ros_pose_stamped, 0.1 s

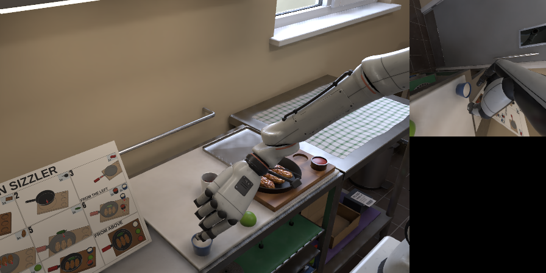R 501 249 97, 56 27 -79, -45 89 -1, 38, tips 22 26 177, 21 108 178, 9 62 105, -14 57 94, -30 55 85. Base. Camera -54 759 798, 64 -58 -50, -67 -75 0
pose: {position: {x: 0.5007, y: 0.2494, z: 0.0969}, orientation: {x: -0.220, y: 0.919, z: 0.069, w: 0.318}}
gripper: {position: 0.0379}
thumb: {thumb_x: 0.0215, thumb_y: 0.0255, thumb_z: 0.1766}
index: {index_x: 0.0214, index_y: 0.1077, index_z: 0.1782}
middle: {middle_x: 0.0091, middle_y: 0.0618, middle_z: 0.1053}
ring: {ring_x: -0.0139, ring_y: 0.0571, ring_z: 0.0937}
little: {little_x: -0.0300, little_y: 0.0551, little_z: 0.0850}
base: {forward: 0.0000, left: 0.0000, turn_left: 0.000}

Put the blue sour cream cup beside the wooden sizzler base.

pose: {position: {x: 0.4992, y: 0.2634, z: 0.0810}, orientation: {x: -0.234, y: 0.916, z: 0.078, w: 0.317}}
gripper: {position: 0.0383}
thumb: {thumb_x: 0.0215, thumb_y: 0.0251, thumb_z: 0.1766}
index: {index_x: 0.0214, index_y: 0.1076, index_z: 0.1782}
middle: {middle_x: 0.0091, middle_y: 0.0616, middle_z: 0.1051}
ring: {ring_x: -0.0139, ring_y: 0.0577, ring_z: 0.0930}
little: {little_x: -0.0297, little_y: 0.0550, little_z: 0.0851}
base: {forward: -0.0001, left: -0.0002, turn_left: 0.000}
